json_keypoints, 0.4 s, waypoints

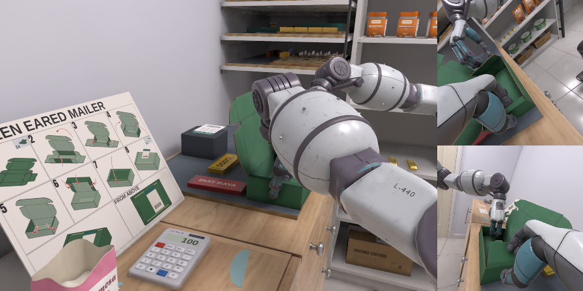R 612 -110 114, -4 36 -93, 53 80 28, 48, tips 21 24 153, 30 92 154, 6 93 155. L 621 112 50, 14 16 -98, -1 99 16, 7, tips 21 -43 153, 30 -70 154, 6 -70 154. Base. Camera 404 890 422, 41 -86 -31, -90 -43 1
{"right": {"points": [617.5, -153.5, 225.8, 594.3, -137.4, 104.3, 630.5, -83.0, 123.7], "thumb": [20.9, 23.8, 153.2], "index": [29.8, 92.0, 154.5], "middle": [5.5, 92.7, 154.6]}, "left": {"points": [604.0, 91.9, 167.2, 620.8, 124.6, 52.2, 621.2, 98.4, 47.9], "thumb": [21.4, -43.0, 153.4], "index": [30.4, -69.8, 153.9], "middle": [6.2, -70.3, 153.5]}, "base": [0.0, 0.0, 0.000]}

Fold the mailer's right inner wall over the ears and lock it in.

{"right": {"points": [599.1, -134.4, 205.1, 596.4, -121.8, 80.3, 620.2, -58.3, 107.7], "thumb": [21.9, 22.4, 153.2], "index": [29.9, 98.8, 154.4], "middle": [5.5, 93.1, 154.6]}, "left": {"points": [604.1, 94.3, 163.6, 620.8, 121.4, 47.5, 621.1, 101.6, 44.6], "thumb": [25.0, -73.2, 141.0], "index": [29.4, -52.8, 146.9], "middle": [6.6, -62.6, 150.3]}, "base": [-0.1, 0.1, 0.001]}
